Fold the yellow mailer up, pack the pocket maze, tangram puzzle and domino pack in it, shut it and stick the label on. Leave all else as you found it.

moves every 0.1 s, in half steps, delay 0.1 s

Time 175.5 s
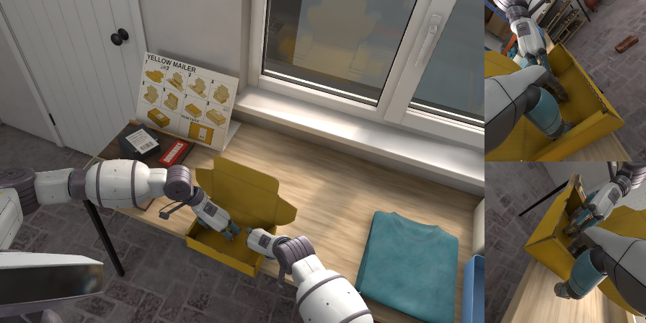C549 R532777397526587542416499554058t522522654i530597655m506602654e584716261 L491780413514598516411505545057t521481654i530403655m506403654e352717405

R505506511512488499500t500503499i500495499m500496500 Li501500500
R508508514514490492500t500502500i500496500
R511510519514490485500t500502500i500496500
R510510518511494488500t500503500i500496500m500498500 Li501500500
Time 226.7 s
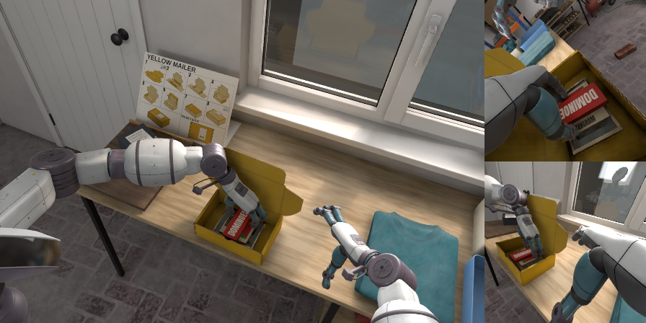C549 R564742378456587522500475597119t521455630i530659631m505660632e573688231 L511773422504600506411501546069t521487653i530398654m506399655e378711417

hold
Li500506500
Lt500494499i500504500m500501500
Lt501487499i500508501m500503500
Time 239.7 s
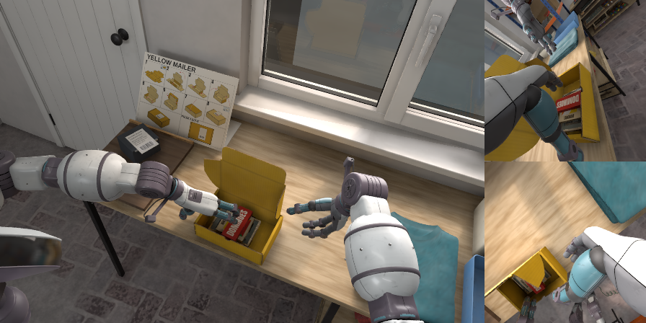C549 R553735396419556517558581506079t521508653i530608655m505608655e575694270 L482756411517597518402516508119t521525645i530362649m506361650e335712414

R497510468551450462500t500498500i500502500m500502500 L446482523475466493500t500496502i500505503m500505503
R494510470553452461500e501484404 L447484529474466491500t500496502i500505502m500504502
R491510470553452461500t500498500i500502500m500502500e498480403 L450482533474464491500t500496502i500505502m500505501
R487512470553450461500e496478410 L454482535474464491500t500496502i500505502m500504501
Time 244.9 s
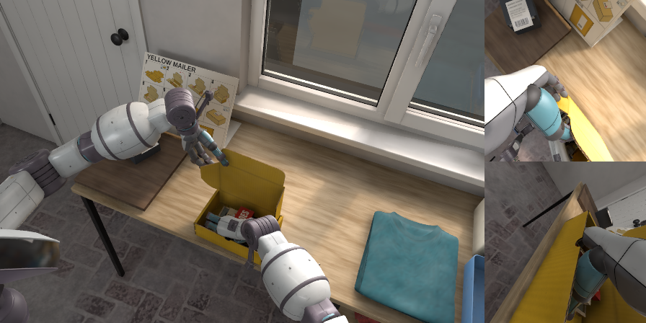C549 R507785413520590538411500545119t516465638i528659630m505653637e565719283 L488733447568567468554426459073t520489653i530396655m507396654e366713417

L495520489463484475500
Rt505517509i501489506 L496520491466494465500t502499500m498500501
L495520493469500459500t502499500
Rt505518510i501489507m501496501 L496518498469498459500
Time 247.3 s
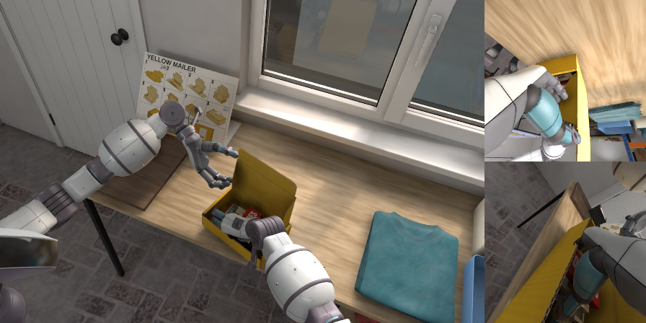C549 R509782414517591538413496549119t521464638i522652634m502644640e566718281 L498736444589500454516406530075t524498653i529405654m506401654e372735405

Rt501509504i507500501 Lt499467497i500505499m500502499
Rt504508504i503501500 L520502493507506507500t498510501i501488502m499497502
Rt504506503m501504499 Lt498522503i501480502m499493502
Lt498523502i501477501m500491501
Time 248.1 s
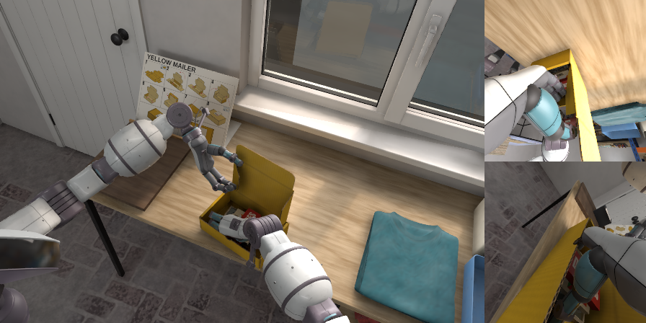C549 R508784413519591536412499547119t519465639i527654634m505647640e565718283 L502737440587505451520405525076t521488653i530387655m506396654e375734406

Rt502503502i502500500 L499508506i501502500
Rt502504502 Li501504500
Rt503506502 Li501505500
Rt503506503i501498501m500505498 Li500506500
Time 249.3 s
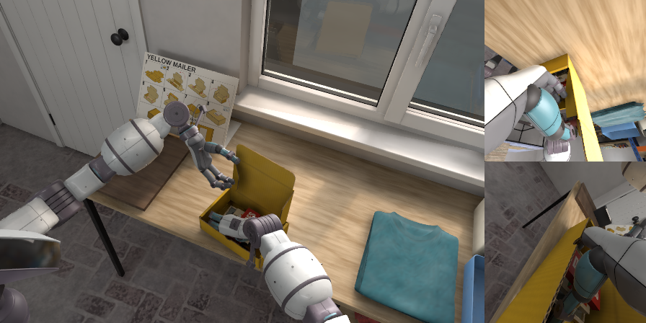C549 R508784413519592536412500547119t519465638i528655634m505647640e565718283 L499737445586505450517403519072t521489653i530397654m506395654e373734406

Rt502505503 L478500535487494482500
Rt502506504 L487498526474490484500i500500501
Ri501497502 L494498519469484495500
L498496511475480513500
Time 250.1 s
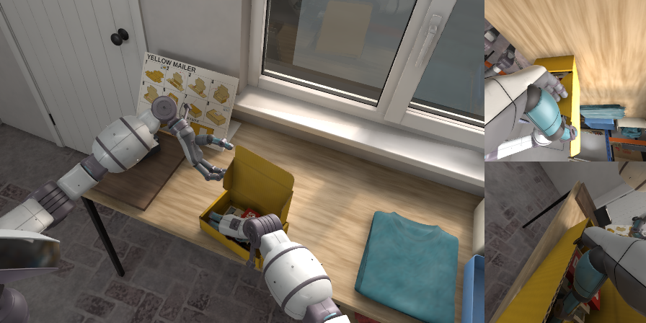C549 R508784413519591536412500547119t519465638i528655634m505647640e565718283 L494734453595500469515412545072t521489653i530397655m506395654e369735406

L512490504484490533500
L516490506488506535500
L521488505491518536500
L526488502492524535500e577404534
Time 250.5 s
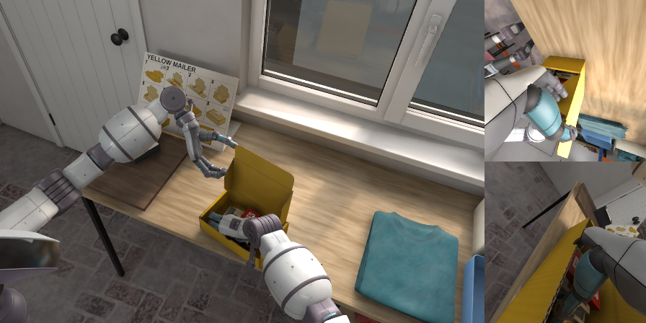C549 R508784413519591536412500547119t519465638i528655634m505647640e565718283 L496732453593520470534423554072t521489653i530396655m506396654e374727410

L528496488492522527500e559410529
L531502471490518514500e535434519
L529512465493516500500m499500501e513464508
L527516469499516488500e506492501
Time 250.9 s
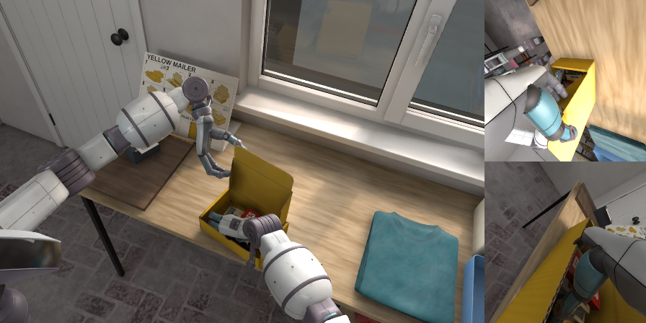C549 R508784413519591536412500547119t519465638i528655634m505647640e565718283 L502732448584531455552433552072t521489653i530396655m506396654e386710416

L523518481507516478500e498512497
L521522488511516470500
L519520496516516467500i500500499m501500499
L519520499519516465500
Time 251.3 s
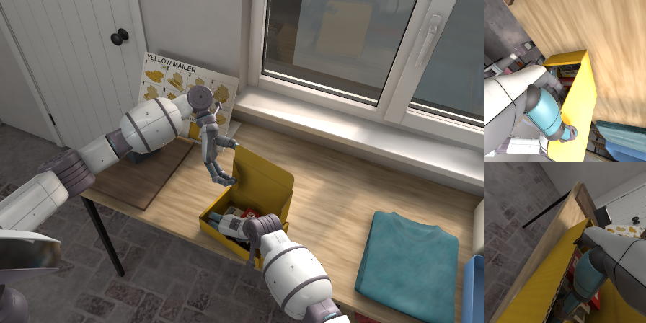C549 R508784413518591536412500547119t519465638i528655634m506647640e565718283 L506734443582520447546422542072t521489653i530396655m505396655e386711416

L517522500519516465500
L517522500518516466500
L514518500513514474500t500499500
L508512501507506485500
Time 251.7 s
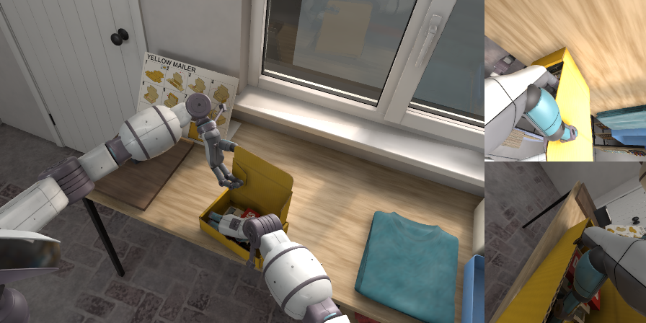C549 R508784413519591536412500547119t519465638i528655634m505647640e565718283 L509737442579508440529408526073t522490653i529396654m506396654e385716414

Li502499501
hold
Lt497497500i503499501
L504490499507500503500t496496500
L501462492517498510500i504500501
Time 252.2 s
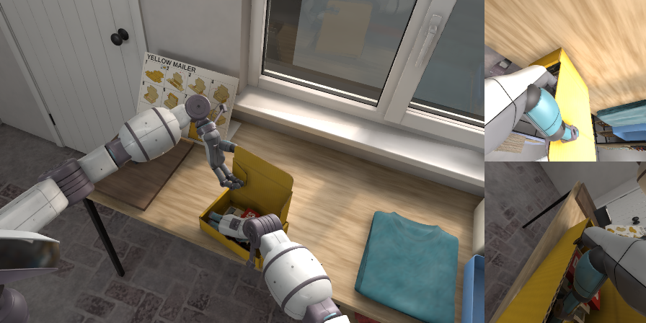C549 R508784413518591536412500547119t519465638i528655634m505647640e565718283 L509737442579507439527407524074t524490653i528396654m506396654e385718413

L498446487527498511500t496496500
L494450485533502501500t496499500
L491470487535506490500t495500500i502508500
L490488490537512479500t494501500i502509500e448506502
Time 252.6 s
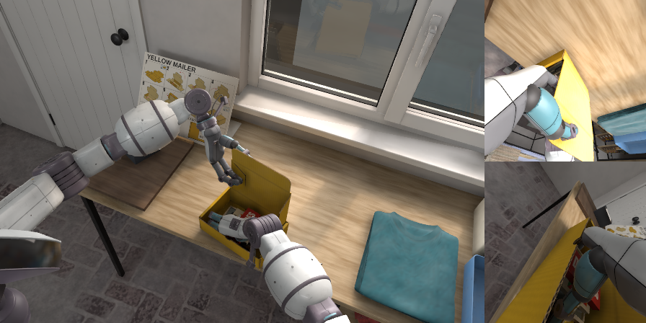C549 R508784413519591536412500547119t519465638i528655634m506647640e565718283 L509730439578520441532406510072t524485653i530389655m506396654e381713416

L491498491537514472500t493503500i502511500e442518497
L491504491539514468500i503513500
L490510490540512467500t489504499i504513500
L490516490541512464500t488503499i505513500
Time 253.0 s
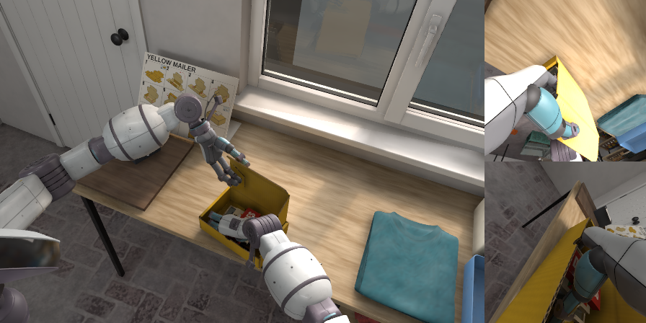C549 R508784414519591536412500547119t519465638i528655634m505647640e565718283 L506730436577522441518402487073t526486654i528391654m506396654e370717415

L491530491536510468500i505512500
Ri502498501 L494548495527510472500t489500499
L497562500512502482500t491498499
L499568506492488496500t493496499i502499501
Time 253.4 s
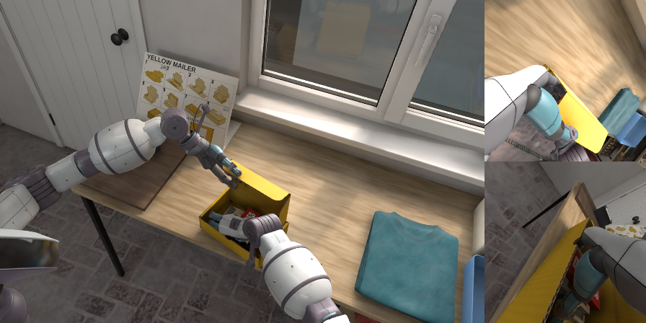C549 R508784414519592536412500547119t519465638i528655634m505647640e565718283 L503734435579520442498407464071t520492653i531405654m506396654e359725412

L497554510481476508500t495495499i502494501
L490530510482472520500t498493499i501492501
Rt503506504i502497502 L483510507487470531500t501492500i501492500e495468518
L481500504491470536500t503491500i500493500
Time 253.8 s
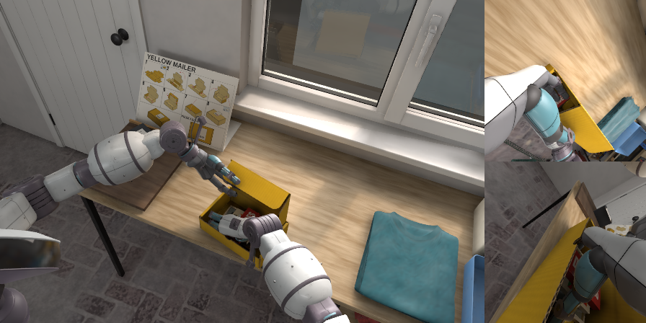C549 R508784414519592536412500547119t519465638i528655633m505647640e565718283 L503744435585519451506404472074t514493652i533403655m506396654e357730409

L483496507502478535500t505491501i500494500
L489490515520494532500t506491501i499496500
L493486522534508528500t506491501i499497500
L496484522538512527500t505491501i498499500
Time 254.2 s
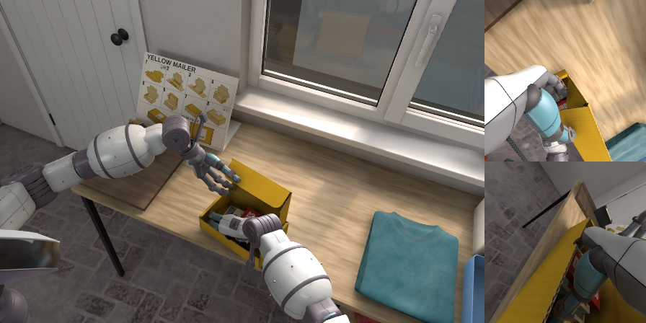C549 R508784414519592536412500547119t519465639i528655633m505647640e565718283 L500743436584540463531409472075t517490653i532395655m506396654e358721414

L495486521540514526500t504492500
L498486521539514524500t504492500i498502500
L501488519538518522500t503492500e523446518
L504488519535524522500
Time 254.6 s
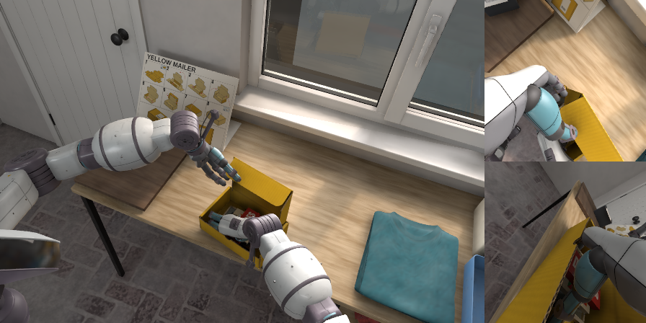C549 R508784414519591536412500547119t519465639i528655633m505647640e565718283 L499740439572562469540426446074t521489653i530394655m506396654e363711418

L507488520534528520500
L508490519533530516500
L511490516532532511500
L513492515530536508500t500492500
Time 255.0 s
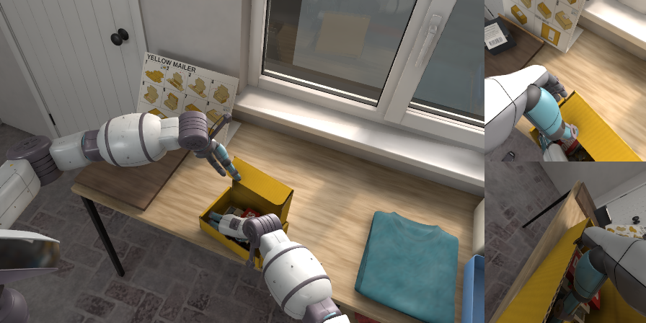C549 R508784414519592536412500547119t519465639i528655633m505647640e565718283 L500737442558577474535448422072t523488653i530395655m506396654e367702421

L515496514528538505500t499493499
L515498511527540501500e486484505
L515502511518538497500t498494499
L515510511497538492500
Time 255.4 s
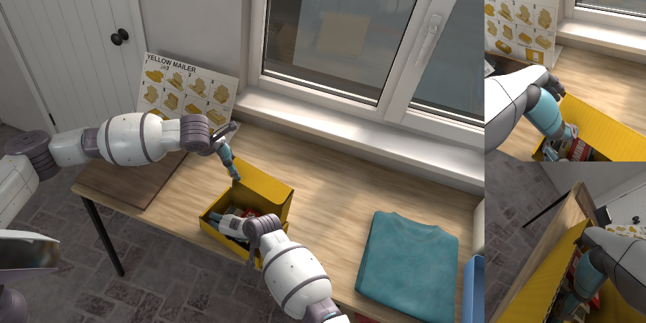C549 R508784414519592536412500547119t519465639i528655633m505647640e565718283 L502735443549584476513466407071t523487653i530395655m506396654e366698422

L516518513480538489500t497495500
L515522511473538489500t497496500
L513518508479528490500
L509512506488514494500t497496500
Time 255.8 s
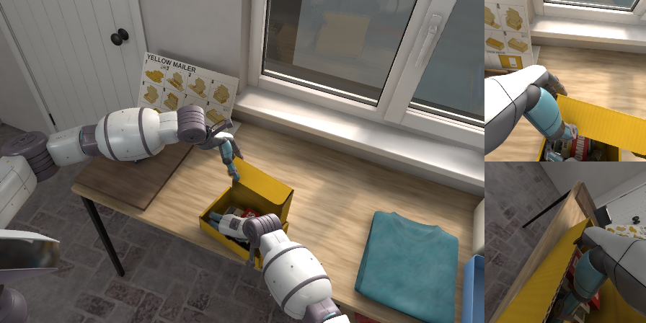C549 R508784414519591536412500547119t519465639i528655633m505647640e565718283 L505736444545578457485459410071t523487653i530395655m506395654e365700421

hold
hold
L501508504t498496501
R498508501
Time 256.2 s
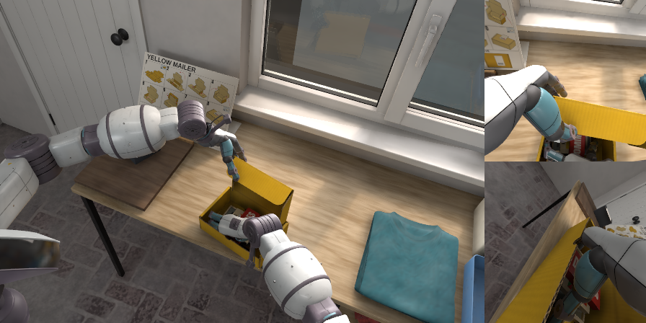C549 R508784414519591536412500547119t519465639i528655633m505647640e565718283 L506736443544575450478455413072t521487653i530395655m506395654e366701421

R506480505
R510440508t502511507i501495503m500501499 Lt499495500
R512396506t501513507i500494503 Lt500494500
R515386494t500519508i500491504m500496500
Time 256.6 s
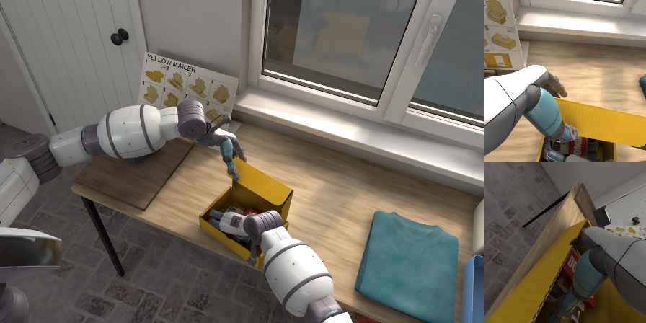C549 R509779415519591536411500546119t521471642i530652635m506649640e566716283 L506737444545574450478455413074t521490654i530395655m506395654e365701421

R523404481498500501500t500517506i500492504m500496501e522450480 Lt500493500
R533438467495500503500t500484492i501509497m500504500
R539464458493500505500t500481492i501508499m500503503 Lt500494499
R543484450492500503500t500486494i500503502m500501503
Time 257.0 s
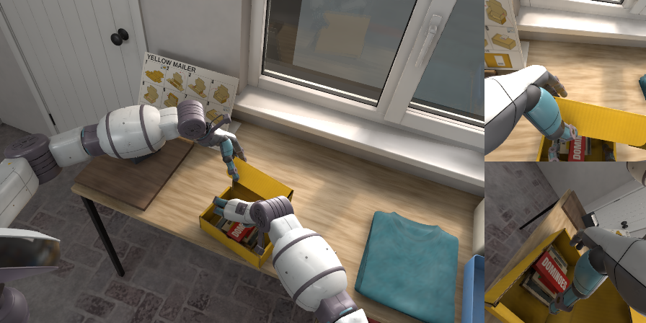C549 R513759411519591537411500546119t521486649i529646639m506647640e570707279 L506736444545574450478455413073t521489654i530395655m506395654e365701421

R544488447492502503500i500495505m500497504
R544490447491502504500t500504502i500493505m500495504
R543490450491500504500i500494505m500495504
R543490450492500506500i500495504m500494504 Lt499495500
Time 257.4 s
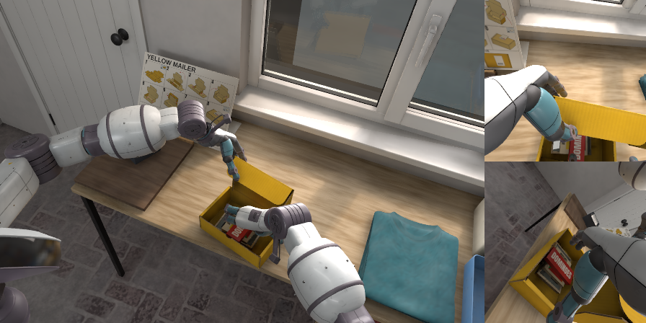C549 R521756400517593532411500546119t521472643i530648642m506647644e573702268 L506736444545574450478455413072t522488653i530395655m506395654e366701421

R545490449493502505500t500499500i500495504m500495504
R545490449492502503500t500502502i500494504m500495504e509470450
R543488450492500503500t500504503i500494504m500495503
R546490453491500504500i500494503m500494503
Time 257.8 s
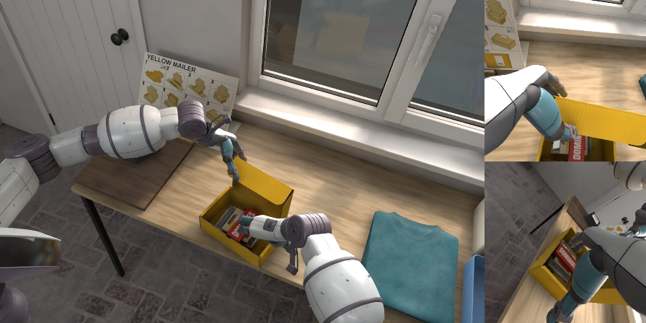C549 R530753389514595528412499547119t521474645i530641647m506640649e575698257 L506736444545574450478455413072t522488653i530395655m506395654e366701421

R547492460491500504500t500502501i500494503
R550496467491502504500t500504502i500495503m500495503 Lt499495501
R555498474491502504500t500505503m500496503
R560502485492502503500t500505503i500495503m500495502
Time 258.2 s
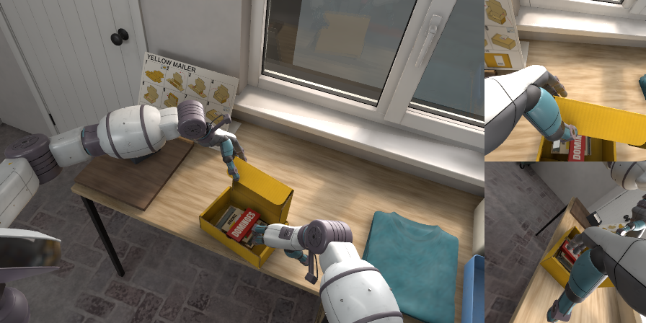C549 R539751380511597522412499547119t521479648i530634651m506634652e575693249 L506736444545574450478455413072t521488653i530395655m506395654e366702421

R564504494492500503500t500505503i500495503m500496501 Lt499495500
R565508506492500503500t500506502i500495502m500494500
R565510516491500504500t500507502i500495501e501502526
R563512531489502505500t500507502i500495501m500496500
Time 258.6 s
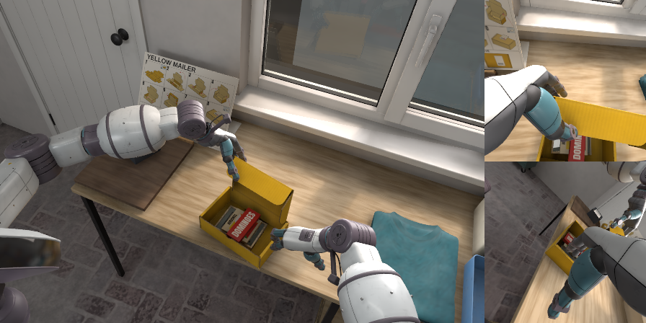C549 R552751377509598517412499547119t521485651i530629654m506628655e575693249 L506736444545574450478455413073t521488654i530395655m506395654e366701421

R566514552487502506500t500509503i500496501
R561518580483502507500t500515504i500495501m500496501 L497512492503502500500
R555522606479502508500t500501500i500506498m500499500e481528650 L491518472511510502500
R534522622475502510500t500499500i500507498m500499500e468520674 L483524458518514502500
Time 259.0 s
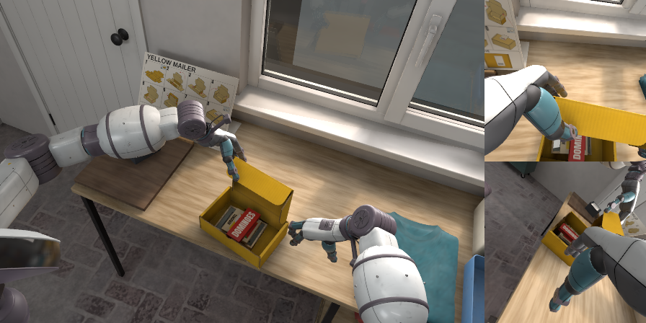C549 R565754386503600509412498548104t521496654i529617657m506624655e574697264 L506736443544575451478456413072t521488654i530395655m506395654e365702421

R510526630475504510500t500505501i500503500m500497500e454514681 L480528453524512500500
R476528622479504508500t500496499i501507498m500501500e446512667 L478530454529510497500
R443528611482502505500t500499500m500500499e442510643 L477532457533508494500t501494500
R421528599483502504500t500505501i500499500m500498500e438510624 L477536457534506493500
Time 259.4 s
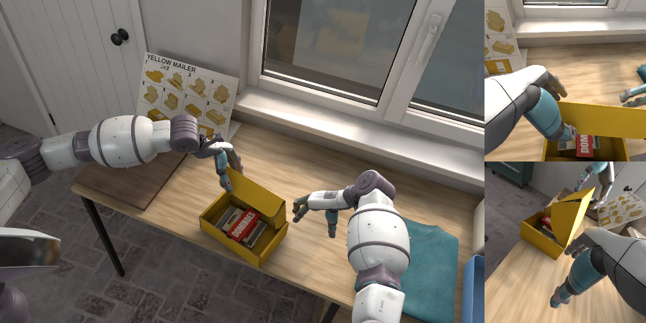C549 R568759410494600493413498550101t521499655i529620656m506621655e566701299 L501740435540582459469470410074t520489653i530395655m506396654e358703420

R409528593485502506500t500496499i500501499m500501500e434508615 L481538462536504492500
R405528591485502506500m500502500e425506613 L483538465536502492500t501494500
R407528590485502506500t500493498e415504616 L485542469535502490500
R411528572488500504500e425508589 L485542471535500490500m499502501
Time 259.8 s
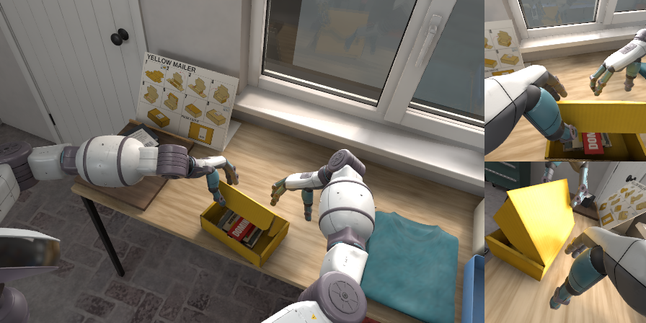C549 R550764429488597481414499551108t521495654i530623655m506623655e553703324 L497746428543588479465495406073t520489653i530395655m506394654e350707418

R415526540e465516534 L483546473535500488500t501494500
R432518508e500520490 L486542473525500487500
R456510487e520516469 L488536479511500488500m499504500
R477504484 L489532484502500489500m499506500
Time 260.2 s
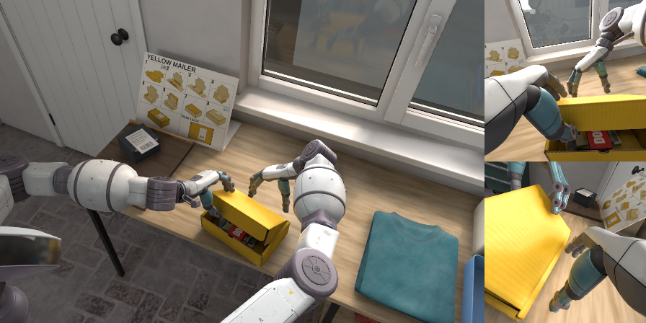C549 R533769438487596475414501551111t521492653i530624654m506624654e543705335 L494753424550587500465520408074t521488653i530395655m506392655e343717414

L488534486501500487500
R495504496 L492530489500500490500m499509500
Ri503500500 Lm499510499e490510492
Lt502496500m499511499
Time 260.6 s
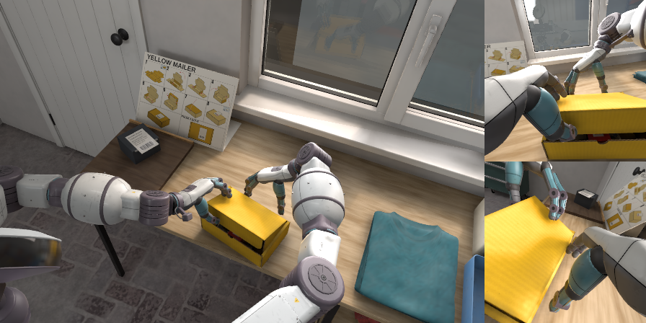C549 R531769437486596476414500552111t521492653i528623654m506624654e546706331 L492758421557582503467527410074t521487653i530395655m506391655e338723410

Lm499511499
Ri503501500 Lm499512499
hold
Ri504501501 Lm499512499
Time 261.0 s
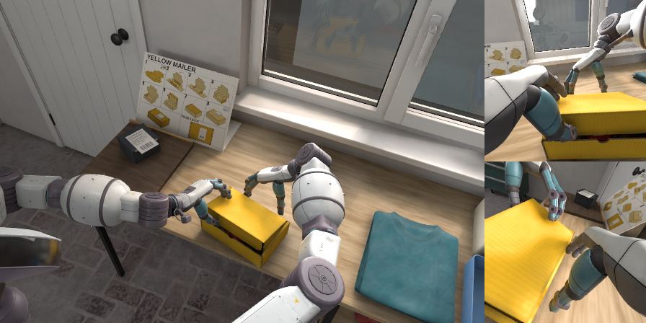C549 R530769437486596476414500552111t521492653i529623654m506624654e546706331 L492758421557582504467527410074t521489653i530395655m506392655e338723410

Lt502497500i500498500m499510499
L498508497491502501500
L498508497488502504500t502499500i500496500m499507499
Ri502501499 L498506497485502503500t502499500m500506500
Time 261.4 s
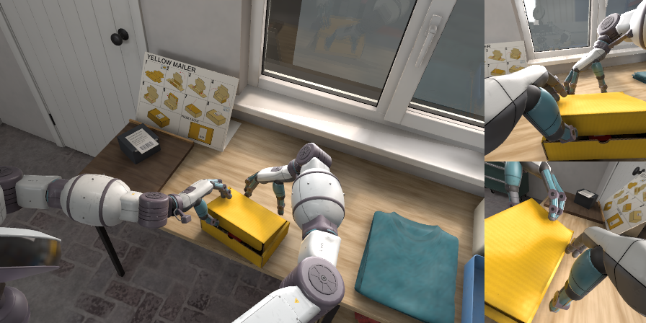C549 R530769437486596476414500552111t521492653i530624655m506624654e546706331 L492758421557582503466526410076t521490653i530394655m505394654e337722410

L498506497487504502500t502499500i500497500m500505500
L497508495487504502500t502500500i500497500m500503500
L496508498485502503500m499502500
Ri501501500 L499510498482502505500t501500501i500498500m499500500
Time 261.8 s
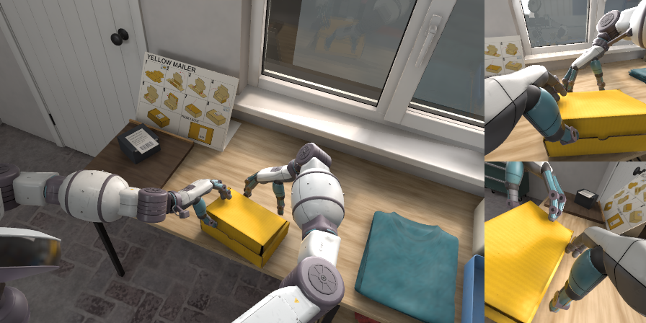C549 R530769437486596476414500552111t521492653i531624655m506624654e546706331 L491758420556583496463521409082t522494653i530390655m506393654e336720411

L498510501479502505500m499500500
L498510501479500505500t500502500i500498499m499498500e502480510
Ri500501500 L498508501483500504500t499502500i500498500m500497500
L500506500490500502500t499502500m500496501
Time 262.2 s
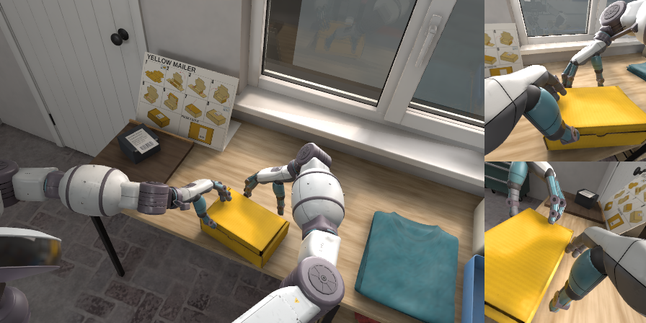C549 R530769436486596476414500551112t521492653i531624655m506624654e546706331 L491759420553583486462509408084t523495654i530388655m505392654e337717412

R500500500500500500500 Lt499502500m500496500
Lm500496501
Lm500496500
Ri500500499 L497494495
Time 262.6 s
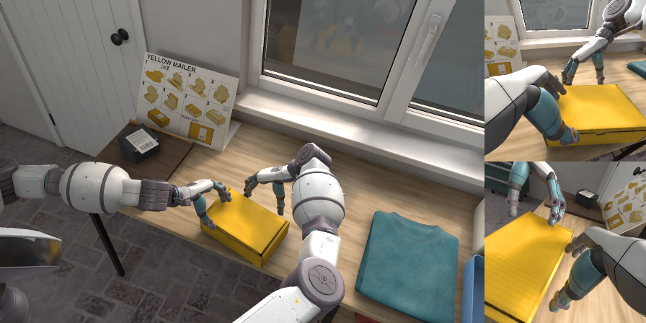C549 R530769436486596476414500552112t521492653i530624655m506624654e546707331 L490760419552583483461505408089t522497654i530387655m506388654e337716413

L490480485m499497500
R503488505 L471460491m500499500
R508462511 L449446511m500501500e450458501
R504436502506500498500t500501500i499497501m500499500 L433446540e430446498
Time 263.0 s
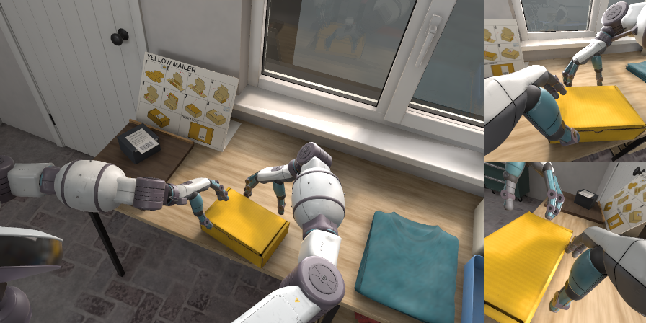C549 R531768437486596476414500551112t521492653i530624654m506624654e546706331 L487755418552583483462505408091t522497654i530387655m505386655e334715413

R490422475513498494500t500505501i499494501m500498500 L427460563e427448493
R475430444519496489500t500501500i500496501 L427476573e428456487
R463444426522496490500t500503500i500498500m500496500 L429480576e431458485
R452466417522496490500t500507501i500496501 L429482579e437460483
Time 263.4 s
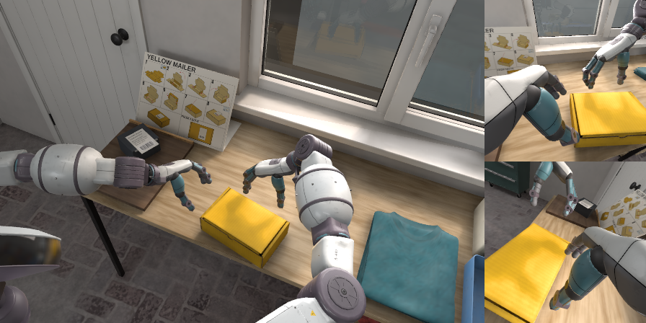C549 R528754431492599486413501550106t521495654i530620655m506622654e554701322 L472747431553583482461505408090t522497654i530387655m506387654e320705412

R442482414520496491500t500500499i500500499m500499500 L428484582498500501500e444462483
R438488411521496492500t500501499i500497499m500497500 L444486563t499498500i500502500m500504500e459472487
R439490409521496492500t500501499i500498499m500495500 L471492532t499494500i500505500m500507500e481484494
R451508422515496494500t500503500i500497500m500498500 L493500507t500491500i500509500m500510500
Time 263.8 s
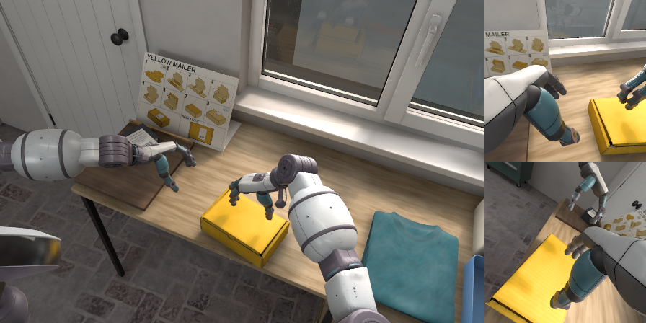C549 R516749415501600501412500548100t521497653i530617654m506619654e566701300 L460744445553583482461505408088t521496653i530388655m506389654e308697409

R470536453508498497500t500513501i500492501m500495500 L503498500t500490500i500510500m500511500
R487560482t500502500i500499500m500498500 Lt500490500i500510500m500511500
R496562498i500501500 Lt500490500i500510500m500511500
R498546501e496514498 Lt500491500i500511500m500511500
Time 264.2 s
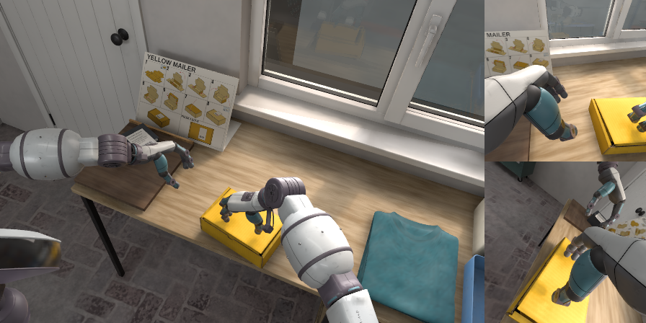C549 R511757406504600506412500547088t521505654i530612655m506614654e569703289 L460744445552583482461505408063t521485654i530400655m506402655e308697408

R499532498e497508500 Lt500491500i500511500m500511500
R499520498e499504498 Lt500491500i500511500m500511500
Lt500490500i500506500m500505500
R500494500m500501500 Lt500490500i500507500m500505500
